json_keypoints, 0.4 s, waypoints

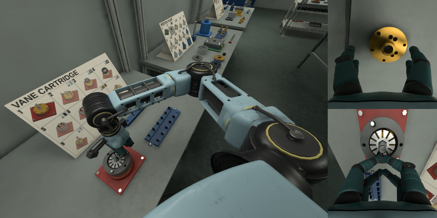R 371 -34 110, 0 0 -100, 91 41 0, 0, tips 19 -6 131, 19 8 131, -19 7 131, -19 -5 131. L 305 535 47, 0 0 -100, 70 -72 0, 112, tips 18 66 131, 19 -66 132, -19 -66 132, -19 66 131. Base. Camera 116 -43 571, 53 -38 -76, -58 -81 0
{"right": {"points": [370.8, -33.7, 230.2, 361.8, -38.3, 110.2, 380.0, -30.0, 110.2], "thumb": [19.4, -6.3, 130.5], "index": [18.6, 7.8, 130.7], "middle": [-18.6, 6.6, 130.5], "ring": [-18.6, -4.6, 130.7]}, "left": {"points": [304.3, 534.8, 167.4, 350.8, 487.4, 47.7, 259.0, 581.8, 47.1], "thumb": [18.5, 65.6, 131.4], "index": [18.6, -66.5, 131.7], "middle": [-18.6, -66.1, 131.5], "ring": [-18.6, 66.4, 131.3]}, "base": [0.0, 0.0, 0.000]}

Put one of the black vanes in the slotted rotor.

{"right": {"points": [370.5, -33.8, 220.1, 361.4, -38.3, 100.1, 379.6, -30.1, 100.1], "thumb": [18.7, 1.0, 127.1], "index": [15.6, -4.4, 124.6], "middle": [-18.6, -5.4, 124.9], "ring": [-18.6, 7.2, 124.9]}, "left": {"points": [304.3, 534.5, 167.5, 350.9, 487.2, 47.7, 259.0, 581.6, 47.2], "thumb": [18.5, 65.7, 131.3], "index": [18.6, -67.0, 131.5], "ring": [-18.6, 66.3, 131.3]}}
